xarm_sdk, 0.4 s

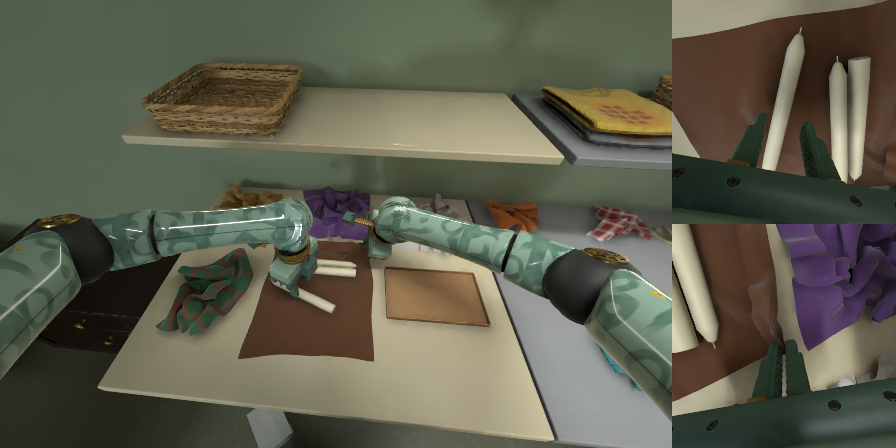R 603 -33 852, 42 21 -88, 90 1 43, 6. L 453 123 869, 1 -1 -100, 92 -39 1, 37. Base. Head 6 46. Camera 136 8 1406, 69 7 -72, 10 -100 0
right.set_servo_cartesian([603.2, -33.3, 852.4, 154.0, -10.8, 96.1])
right.set_gripper_position(48)
left.set_servo_cartesian([452.7, 123.1, 869.4, 179.5, 0.1, 67.1])
left.set_gripper_position(286)
base.move(0.0, 0.0, 0.0)
head.move(5.6, 45.8)

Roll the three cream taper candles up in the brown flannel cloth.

right.set_gripper_position(51)
left.set_servo_cartesian([449.0, 122.3, 843.4, 179.5, 0.2, 67.6])
